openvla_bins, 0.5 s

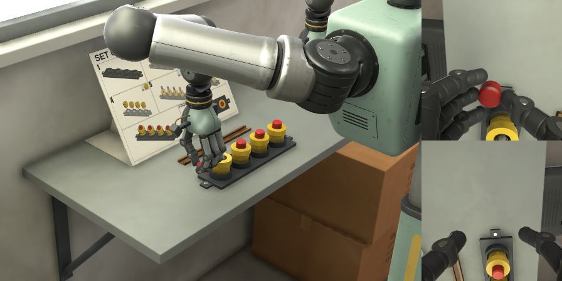R 272 -168 1920, -4 87 49, 74 36 -57, 55, tips 0 -37 145, 23 103 129, 0 36 147, -23 100 131. L -22 50 1632, 2 90 45, -74 -28 61, 20, tips 0 18 144, 23 -13 145, 0 -20 147, -23 -12 145. Base. Camera 942, 3 -87 -49

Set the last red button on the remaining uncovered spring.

128 128 128 128 128 128 112 128 128 128 128 128 128 128 128 128 128 128 128 161 96 181 125 129 127 11 128 128 128 128 128 128 128 128 128 128 128 128 128 128 128
